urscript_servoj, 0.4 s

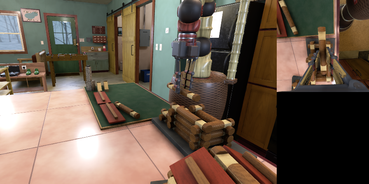R joints -21 5 31 96 0 48 -47, 522 190 154, 0 0 -100, -93 36 0, 24. Torso joints 293. Camera 1075 524 331, -66 -69 -30, -73 68 1
servoj([-0.3704, 0.0946, 0.5351, 1.6684, -0.0045, 0.8429, -0.8241])
rq_move(209)
set_torso([0.293])

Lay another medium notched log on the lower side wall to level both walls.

servoj([-0.5163, 0.2277, 0.4940, 1.5191, 0.0034, 0.8974, -0.6643])
rq_move(255)
